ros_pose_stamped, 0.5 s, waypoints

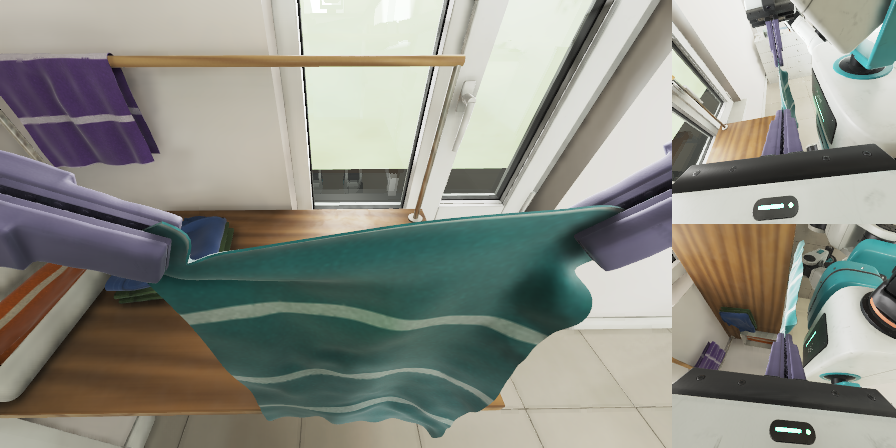R 238 -124 388, 2 64 -77, -100 -1 -3, 2. L 233 88 384, 6 -88 -48, -100 -2 -7, 2. Base. Head 0 42. Camera 153 0 468, 74 0 -67, 0 -100 0
right_pose: {position: {x: 0.2376, y: -0.1244, z: 0.3884}, orientation: {x: -0.670, y: 0.659, z: 0.232, w: 0.250}}
right_gripper: {position: 0.0020}
left_pose: {position: {x: 0.2330, y: 0.0877, z: 0.3845}, orientation: {x: 0.602, y: -0.613, z: 0.387, w: 0.334}}
left_gripper: {position: 0.0020}
base: {forward: 0.0000, left: 0.0000, turn_left: 0.000}
head: {pan: 0.000, tilt: 0.734}

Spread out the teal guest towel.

right_pose: {position: {x: 0.2976, y: -0.1244, z: 0.3284}, orientation: {x: -0.672, y: 0.675, z: 0.207, w: 0.224}}
right_gripper: {position: 0.0000}
left_pose: {position: {x: 0.2930, y: 0.0878, z: 0.3245}, orientation: {x: 0.662, y: -0.562, z: 0.350, w: 0.353}}
left_gripper: {position: 0.0000}
base: {forward: -0.0001, left: 0.0000, turn_left: 0.000}
head: {pan: -0.002, tilt: 0.733}
